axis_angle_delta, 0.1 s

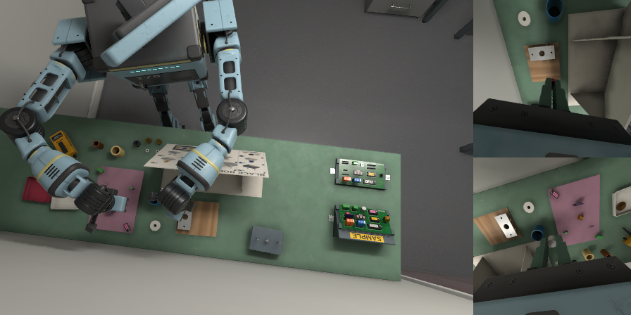R 575 -190 230, 0 -1 -100, -27 -96 1, 17. L 605 41 235, 0 -1 -100, -86 52 0, 5. Base. Camera 708 209 1302, -22 3 -97, 14 99 0

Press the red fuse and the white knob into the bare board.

right position: 0.0 0.0 0.0; gripper: 0.0
left position: 0.0 0.0 0.0; gripper: 0.0
base: 0.2 0.6 0.4
